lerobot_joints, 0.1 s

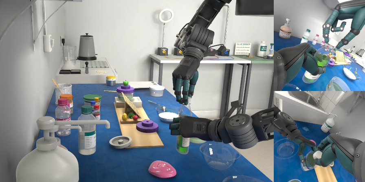R joints 22 30 -75 126 7 -71 38, 291 45 182, 0 0 -100, 71 70 0, 23, tips 15 24 124, 24 62 125, 6 61 125, -10 43 55. L joints -29 23 -22 99 116 -26 -51, 290 43 87, -1 -89 -46, -98 9 -15, 33, tips 19 -23 125, 22 -72 125, 3 -70 125, -12 -68 121. Torso joints 493. Base. Camera 584 889 433, -15 -96 -25, -99 14 3
{"right_j1.pos": 21.8, "right_j2.pos": 29.7, "right_j3.pos": -74.6, "right_j4.pos": 126.0, "right_j5.pos": 7.5, "right_j6.pos": -71.2, "right_j7.pos": 37.9, "right_grip.pos": 23, "right_thumb_x.pos": 14.6, "right_thumb_y.pos": 24.0, "right_thumb_z.pos": 124.2, "right_index_x.pos": 24.3, "right_index_y.pos": 61.8, "right_index_z.pos": 125.2, "right_middle_x.pos": 6.3, "right_middle_y.pos": 61.4, "right_middle_z.pos": 125.1, "right_ring_x.pos": -10.1, "right_ring_y.pos": 43.0, "right_ring_z.pos": 55.0, "left_j1.pos": -28.9, "left_j2.pos": 23.0, "left_j3.pos": -22.0, "left_j4.pos": 99.5, "left_j5.pos": 115.9, "left_j6.pos": -26.4, "left_j7.pos": -50.8, "left_grip.pos": 34, "left_thumb_x.pos": 19.3, "left_thumb_y.pos": -23.3, "left_thumb_z.pos": 124.7, "left_index_x.pos": 21.6, "left_index_y.pos": -71.5, "left_index_z.pos": 124.9, "left_middle_x.pos": 3.4, "left_middle_y.pos": -70.5, "left_middle_z.pos": 125.2, "left_ring_x.pos": -12.2, "left_ring_y.pos": -68.2, "left_ring_z.pos": 120.9, "t1.pos": 493.2, "forward.pos": 0.0, "left.pos": 0.0, "turn_left.pos": 0.0}

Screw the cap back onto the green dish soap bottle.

{"right_j1.pos": 14.9, "right_j2.pos": 24.0, "right_j3.pos": -73.4, "right_j4.pos": 125.4, "right_j5.pos": -7.9, "right_j6.pos": -82.9, "right_j7.pos": 52.0, "right_grip.pos": 8, "right_thumb_x.pos": 16.6, "right_thumb_y.pos": 40.9, "right_thumb_z.pos": 120.1, "right_index_x.pos": 22.7, "right_index_y.pos": 53.7, "right_index_z.pos": 122.6, "right_middle_x.pos": 6.0, "right_middle_y.pos": 52.8, "right_middle_z.pos": 121.9, "right_ring_x.pos": -10.1, "right_ring_y.pos": 43.0, "right_ring_z.pos": 55.1, "left_j1.pos": -28.9, "left_j2.pos": 22.9, "left_j3.pos": -22.1, "left_j4.pos": 99.1, "left_j5.pos": 115.7, "left_j6.pos": -26.1, "left_j7.pos": -50.8, "left_grip.pos": 19, "left_thumb_x.pos": 18.1, "left_thumb_y.pos": -58.3, "left_thumb_z.pos": 111.7, "left_index_x.pos": 20.8, "left_index_y.pos": -53.4, "left_index_z.pos": 119.9, "left_middle_x.pos": 4.4, "left_middle_y.pos": -58.1, "left_middle_z.pos": 120.4, "left_ring_x.pos": -11.7, "left_ring_y.pos": -65.2, "left_ring_z.pos": 120.4, "t1.pos": 492.8, "forward.pos": -0.1, "left.pos": 0.0, "turn_left.pos": 0.0}
